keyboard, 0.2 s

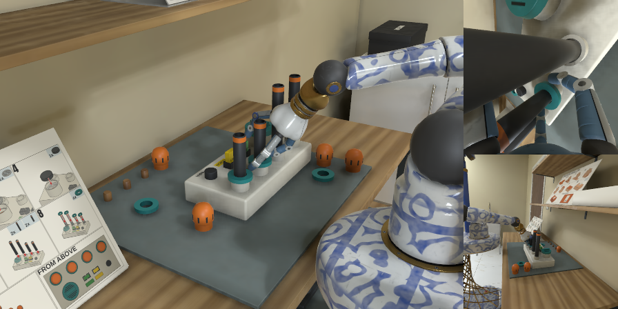R 60 504 1031, -56 78 27, 51 59 -63, 76, tips 0 -51 147, 19 11 146, -57 33 146. Base. Camera 1433, -1 45 89, 100 2 0

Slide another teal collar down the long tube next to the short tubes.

> d13 r8 s7 e1 l1 x1
